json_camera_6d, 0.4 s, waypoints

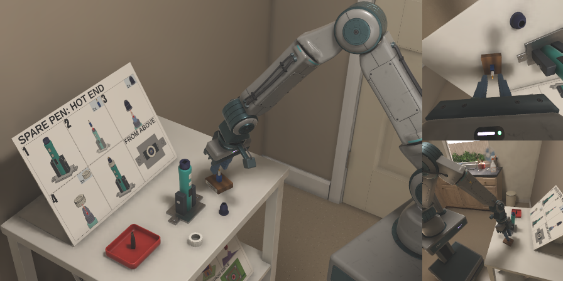R 22 69 1729, -21 57 80, -81 35 -47, 23. Camera 1151, 0 -80 -60
{"arm": {"position": [0.022, 0.069, 1.729], "rotation": [0.546, 0.744, -0.386, -0.811, 0.354, -0.465], "gripper": 0.023}}

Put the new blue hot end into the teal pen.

{"arm": {"position": [0.022, 0.091, 1.745], "rotation": [0.544, 0.745, -0.385, -0.812, 0.353, -0.465], "gripper": 0.023}}
